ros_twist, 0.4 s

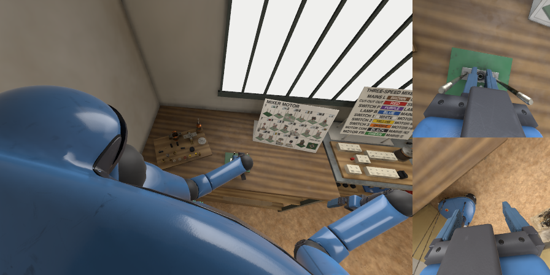R 451 -441 202, 0 0 -100, 0 -100 0, 94. L 526 54 42, 43 18 -88, 39 -92 0, 20. Base. Head 30 58. Camera 89 34 922, 46 27 -85, 50 -87 0

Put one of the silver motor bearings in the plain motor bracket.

right_twist: {linear: {x: 0.000, y: 0.000, z: 0.000}, angular: {x: 0.00, y: 0.00, z: 0.00}}
right_gripper: {position: 0.094}
left_twist: {linear: {x: 0.000, y: 0.000, z: 0.000}, angular: {x: 0.00, y: 0.00, z: 0.00}}
left_gripper: {position: 0.035}
cmd_vel: {linear: {x: 0.000, y: 0.000}, angular: {z: 0.000}}
head: {pan: 0.00, tilt: 0.00}
